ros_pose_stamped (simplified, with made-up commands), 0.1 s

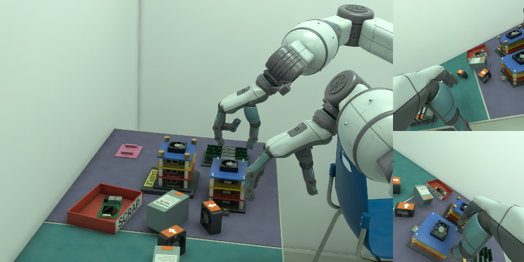R 680 -365 163, 2 -1 -100, 96 -26 2, 40, tips 22 12 153, 22 91 155, 9 54 93. L 641 -50 179, 0 0 -100, -100 0 0, 119, tips 22 14 152, 30 -130 154, 6 -130 154. Camera 1000 915 695, -15 -92 -36, -99 15 5
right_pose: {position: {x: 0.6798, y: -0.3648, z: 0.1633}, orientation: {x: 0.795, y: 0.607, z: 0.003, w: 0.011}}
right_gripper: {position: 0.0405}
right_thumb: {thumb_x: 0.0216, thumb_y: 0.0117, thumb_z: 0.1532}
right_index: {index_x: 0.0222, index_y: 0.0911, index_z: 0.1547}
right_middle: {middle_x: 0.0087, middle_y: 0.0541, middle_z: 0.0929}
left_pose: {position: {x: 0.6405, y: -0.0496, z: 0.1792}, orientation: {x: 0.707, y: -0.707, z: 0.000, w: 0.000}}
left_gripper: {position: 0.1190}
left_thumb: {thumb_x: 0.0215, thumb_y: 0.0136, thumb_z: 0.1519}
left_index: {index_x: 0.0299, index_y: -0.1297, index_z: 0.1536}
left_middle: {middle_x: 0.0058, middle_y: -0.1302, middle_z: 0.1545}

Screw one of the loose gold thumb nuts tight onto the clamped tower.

right_pose: {position: {x: 0.6700, y: -0.3927, z: 0.1561}, orientation: {x: 0.795, y: 0.607, z: 0.007, w: 0.013}}
right_gripper: {position: 0.0265}
right_thumb: {thumb_x: 0.0216, thumb_y: 0.0228, thumb_z: 0.1532}
right_index: {index_x: 0.0228, index_y: 0.0836, index_z: 0.1547}
right_middle: {middle_x: 0.0087, middle_y: 0.0541, middle_z: 0.0930}
left_pose: {position: {x: 0.6406, y: -0.0496, z: 0.1792}, orientation: {x: 0.707, y: -0.707, z: 0.000, w: 0.000}}
